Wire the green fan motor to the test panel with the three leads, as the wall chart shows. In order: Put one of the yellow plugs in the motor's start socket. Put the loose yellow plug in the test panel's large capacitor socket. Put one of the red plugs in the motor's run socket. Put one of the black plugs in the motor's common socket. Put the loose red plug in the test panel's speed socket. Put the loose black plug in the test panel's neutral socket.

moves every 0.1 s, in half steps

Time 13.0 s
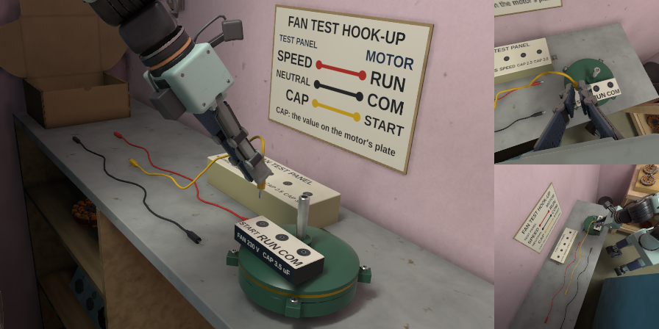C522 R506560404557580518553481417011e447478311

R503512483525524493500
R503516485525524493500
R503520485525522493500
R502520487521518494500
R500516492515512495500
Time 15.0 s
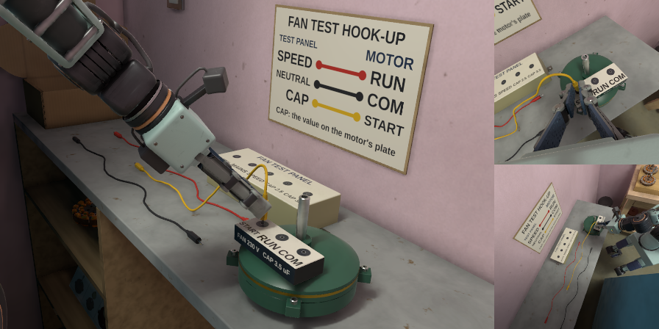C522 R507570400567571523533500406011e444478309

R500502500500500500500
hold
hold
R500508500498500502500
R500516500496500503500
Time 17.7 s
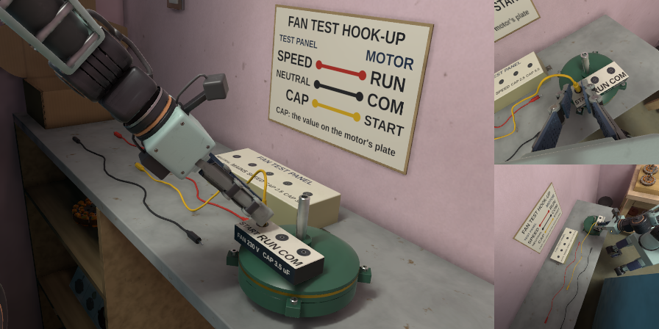C522 R507572400567571523533500405023e444478311

R483484495
R468468492
R460464496499504504500
R458474504498508509500
R457486519496514513500
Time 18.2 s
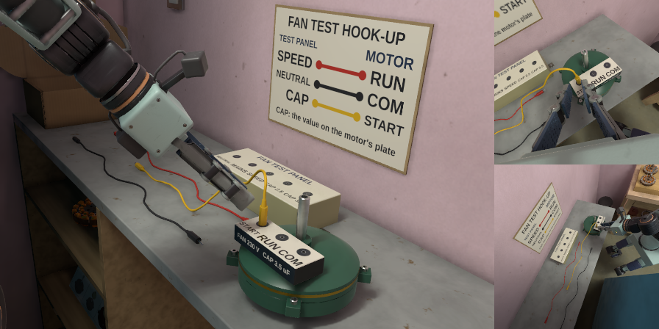C522 R499565400565573521530500405023e444479305

R456496533495520515500
R453504552494524520500
R452508565496528521500
R452510575498528521500
R453512581502526520500
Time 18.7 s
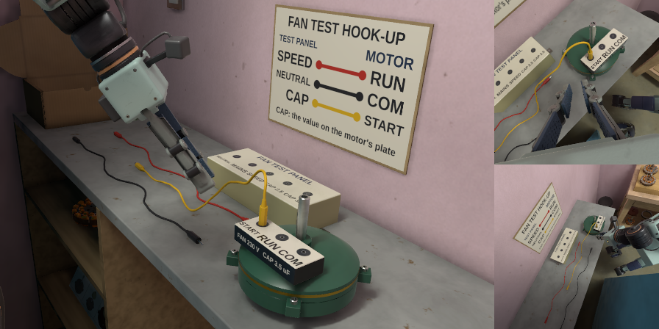C522 R486566414555584504508499400023e442477329

R454514587504526522500
R460514585506526521500
R465514580508524521500
R465514580510522520500
R466516584512522522500
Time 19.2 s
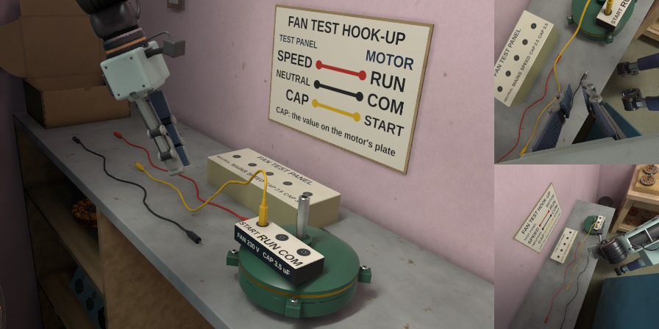C522 R475570436537593497483503401023e440481354

R466516586514522522521
R470516583517522523500
R470516577517522523500
R474516572517520523500
R477514568519518523500
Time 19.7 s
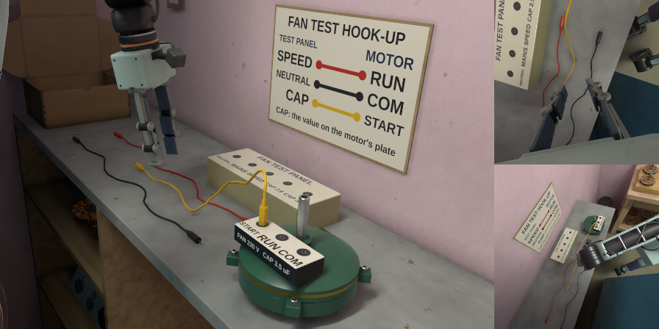C522 R467574456518598502463509407044e441488371

R480512563519518523500
R481514561519518523500
R481516557519518525500
R482514554520518527500
R484514552520516527500
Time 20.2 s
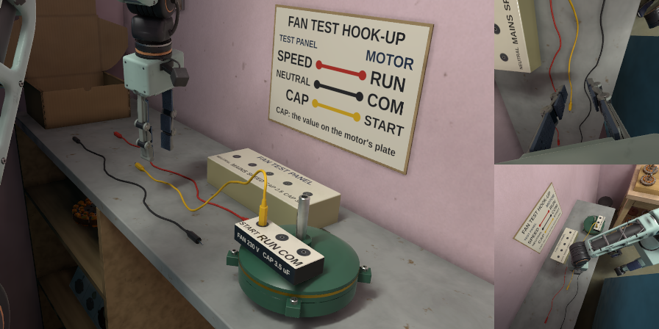C522 R461578474495598518444512418044e446492377

R483516550522516526500
R486516544519516525500
R487514539519514525500
R489512535519514525500
R490512531519514525500
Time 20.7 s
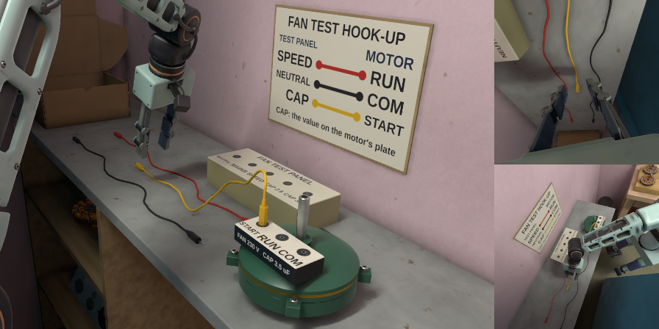C522 R457582486476590537430510430044e452494379

R489514529520512527500
R491516528518512527500
R491516526518514527500
R491516524517512525500
R493512518514508518500
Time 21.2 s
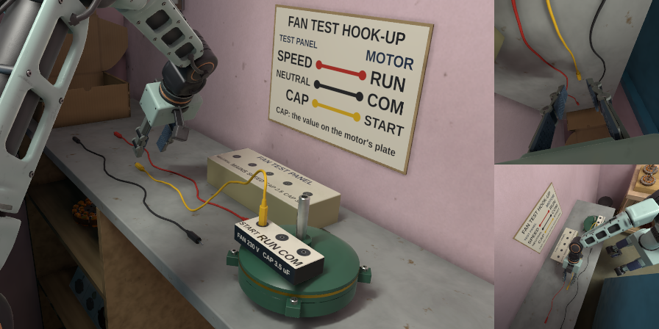C522 R454586493463577552421503439044e460496379

R496508513509506513500
hold
hold
hold
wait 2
R498500498
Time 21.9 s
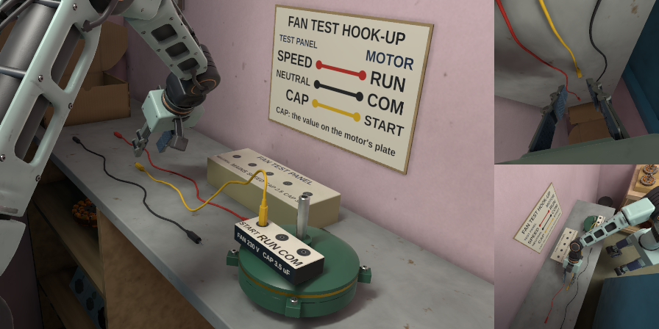C522 R453587495459571557419500442044e463497379

hold
hold
hold
R487518509500498500486
R477536517
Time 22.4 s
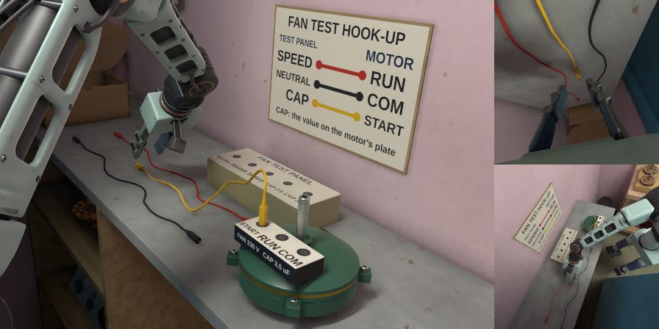C522 R451589496458571557419500441039e463498380

R474544522500498500500
R477542519500498500500
R486536511
R493528507
R498518502
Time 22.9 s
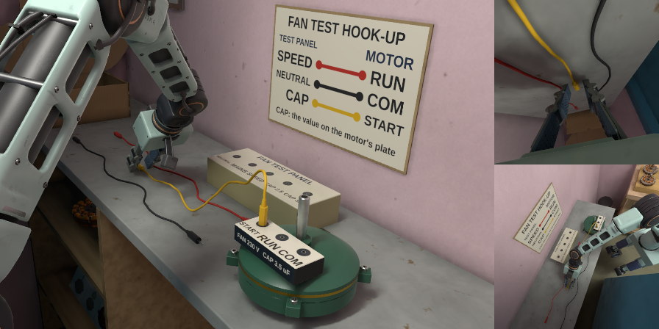C522 R447598499458571556420500440030e463503386

R500512500
hold
hold
R500512500498500500470
hold
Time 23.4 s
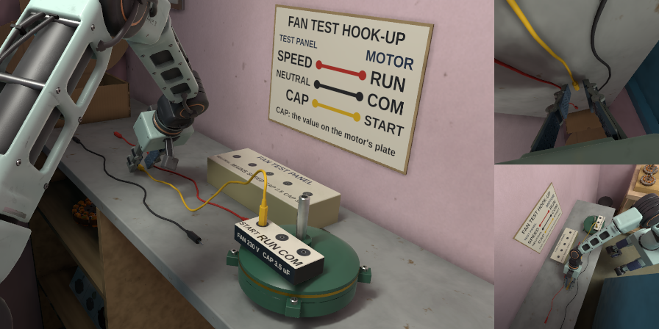C522 R447598499457570557420499440030e464503386

R500512500500500498500
hold
hold
R505510503
R508494500497500496500
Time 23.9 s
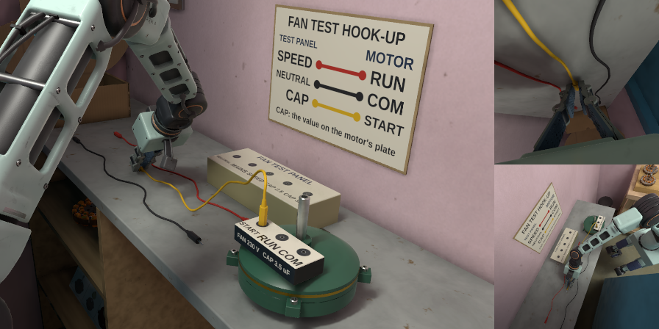C522 R447598499457570557420500440011e464503386

R512468498496496493500
R515436493495490485500
R524420487493486477500
R535424481491484473500
R546432473490482471500
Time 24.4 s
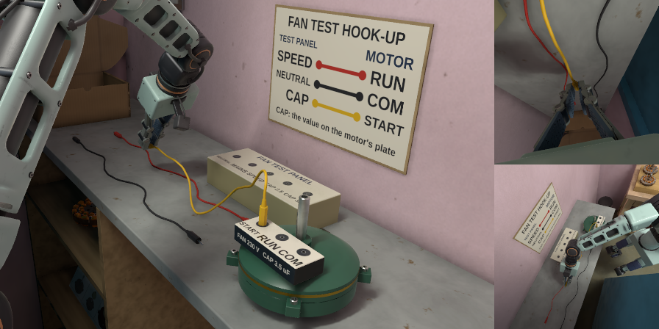C522 R454582496465580548428510431011e457498382

R555434467490482469500
R560440462490482469500
R563444459489480467500
R565444459489480467500
R563444459490480469500
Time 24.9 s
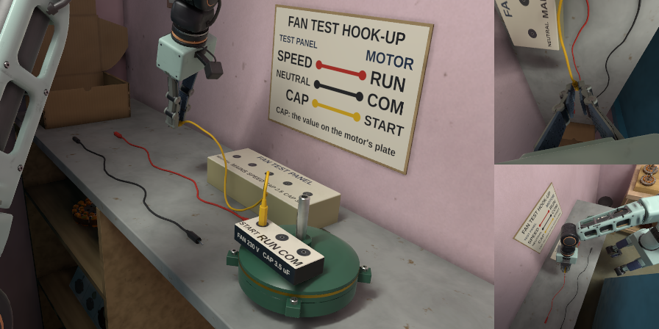C522 R470566486483592536446522419011e454494378

R565444457490480469500
R565444459490482469500
R563444459488482470500
R565444459488480468500
R565444459489480467500
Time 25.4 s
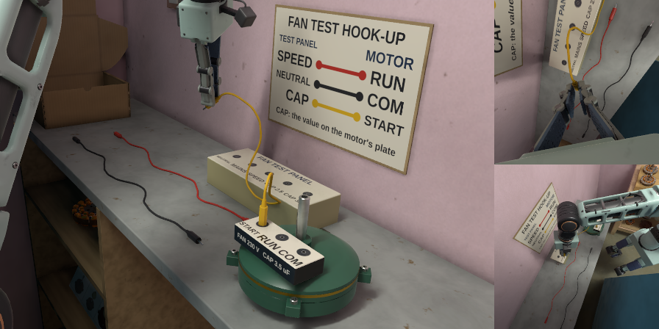C522 R488551474505596526470527408011e453492375

R563444459490482469500
R563444459490482469500
R565446459490482469500
R563444459490480469500
R563450459490482469500
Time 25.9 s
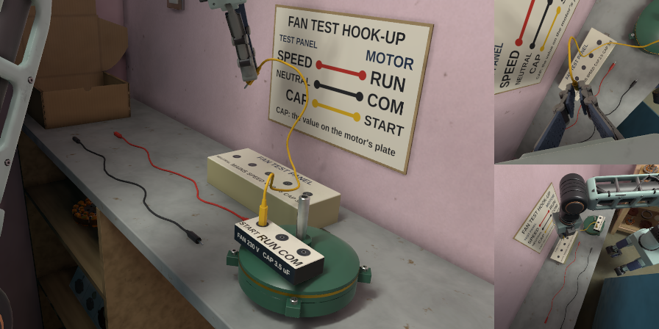C522 R506535464528594521494524403011e453489370

R565454457489482467500
R566464454489482467500
R564474455490480469500
R566488452490480469500
R566504450490482469500
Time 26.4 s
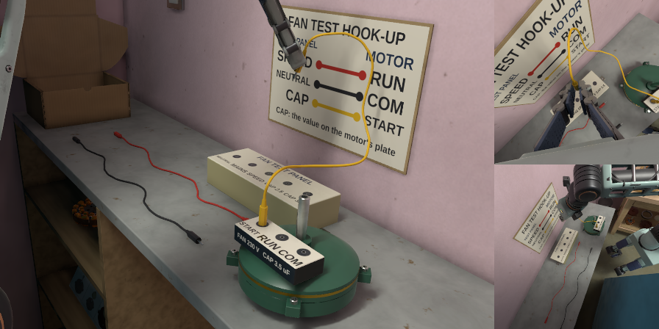C522 R524529451550584520517513402011e450484360

R557530456490482469500
R544556467492484471500
R525578481493486475500
R505594495495488483500
R493602504496492489500
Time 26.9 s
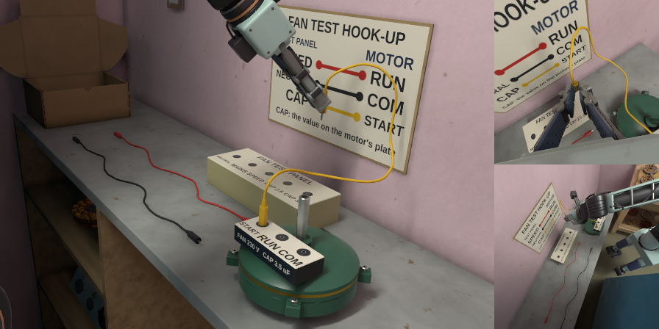C522 R531544445564573523532502405011e447480352

R489606504496496493500
R489604504
R493600504
R498586502500500500500
R498562502
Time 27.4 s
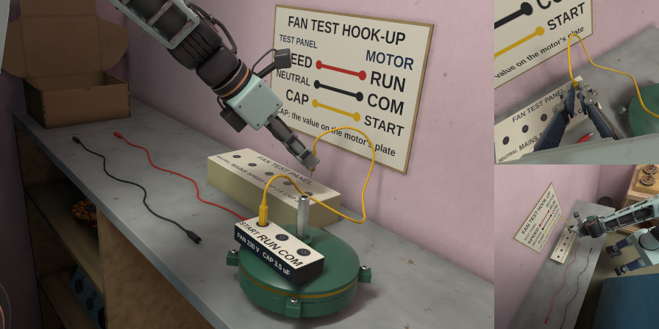C522 R529573446567571523534499406011e446483360

R498536498
R500514498
hold
hold
hold
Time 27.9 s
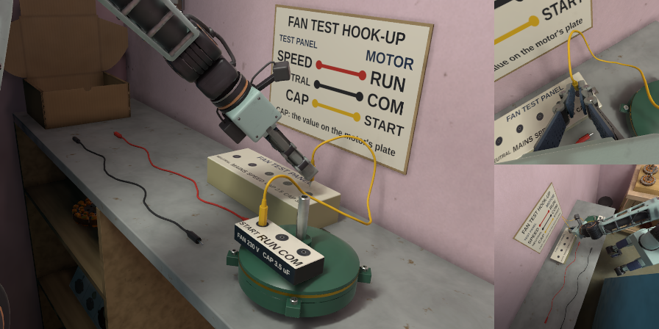C522 R529576446566571523533500406011e446484362

hold
hold
hold
R496508503
R495516503
R496518503
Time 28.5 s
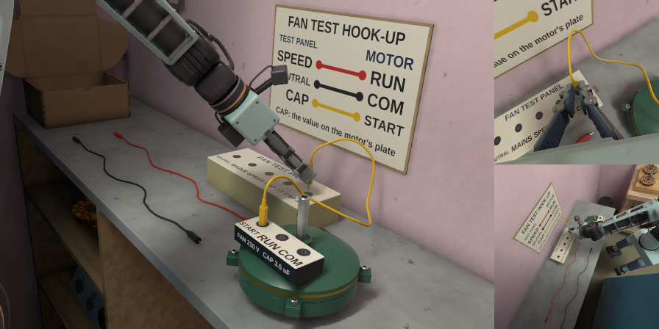C522 R529578447567571523533500406011e446484363

R498514500
R500510500
R500508500
R500510500
R500510500
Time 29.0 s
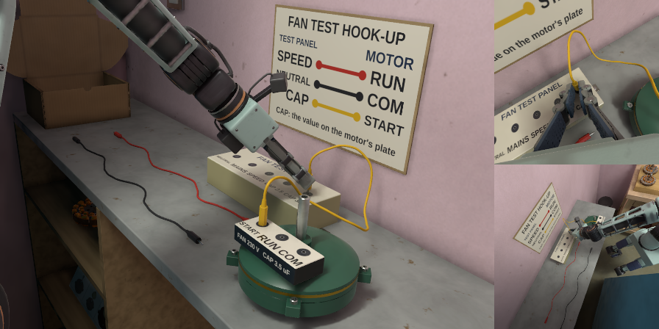C522 R528580447567571523533500406011e446485365

hold
hold
R500510498
R500518498498500502500
R500520498
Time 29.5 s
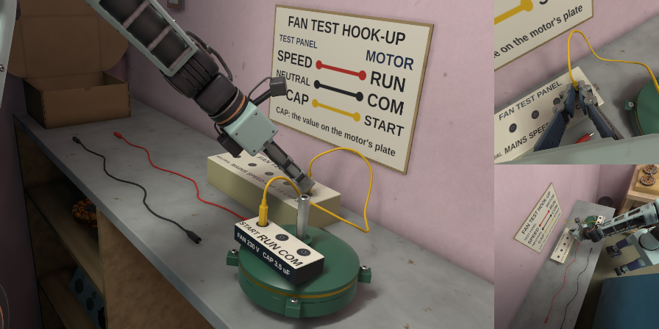C522 R529582447567571524534500406011e446486365

R498520498496500503500
R497524496
R497524496
R497522496497500505500
R497524496
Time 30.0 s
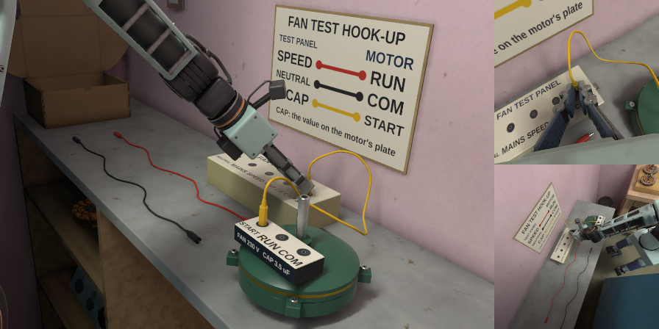C522 R528583447567571524534500406010e445486366

hold
hold
R500518498
R500512498498500502500
R500506500
R500502500500500502500
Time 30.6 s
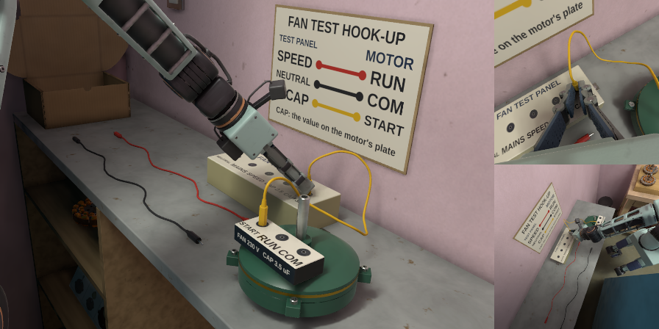C522 R528583447567571524534500406010e445486366

R500500500
R500498500500500500500
hold
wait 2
R500498500500500500512
hold
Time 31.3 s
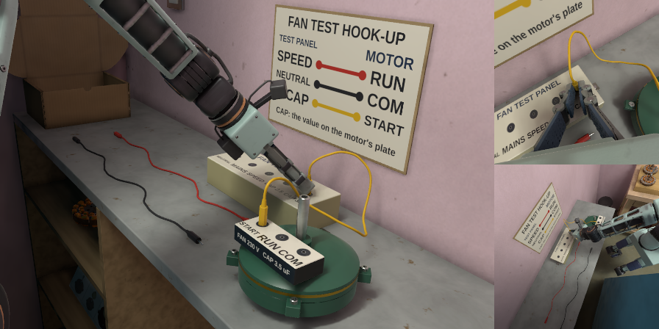C522 R529583447566571524534500406011e446486366

hold
hold
hold
hold
R485484495
R467468488
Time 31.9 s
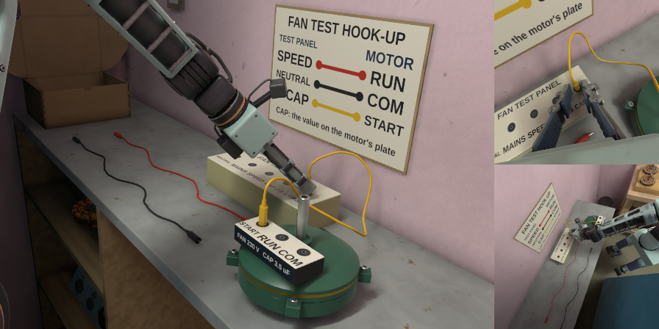C522 R528582446566571524534500406023e445485364

R454464483
R452474483496498501500
R456484486488490502500
R463492489481484506500
R472498493477482507500
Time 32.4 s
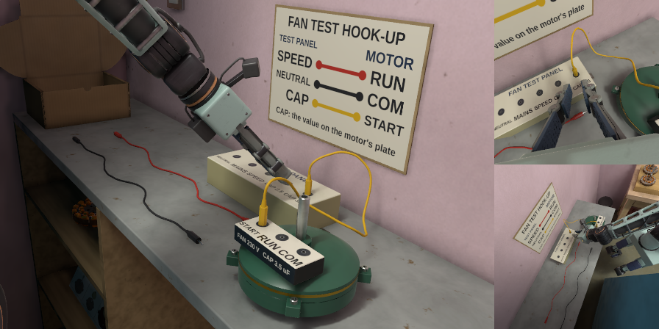C522 R516575442564574523540494409023e443481354

R481500498473478507500
R485500499473476507500
R486500501473476507500
R484502501473476505500
R484502501471476506500
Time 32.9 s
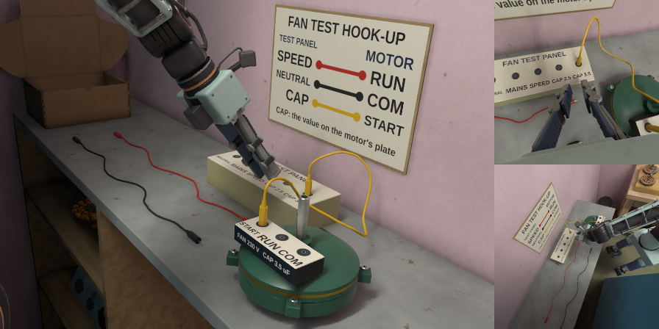C522 R511575442555582516559475424023e445481355

R486502501473476507500
R488500500473478507500
R486502501473478505500
R484504503473476505500
R487502505473476507500
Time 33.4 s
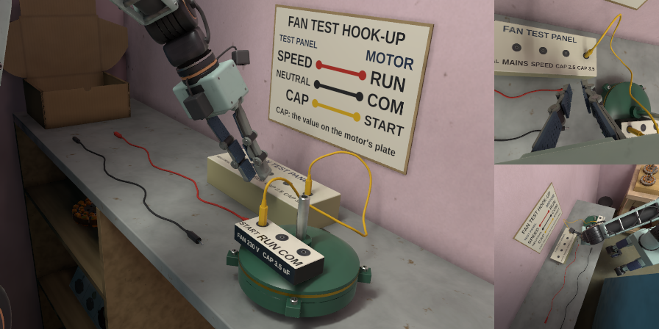C522 R507575442548587506574463444023e447483360

R489502504473476507513
R487504505473476505500
R486506503473476505500
R489506504473478505500
R489506506473478507500
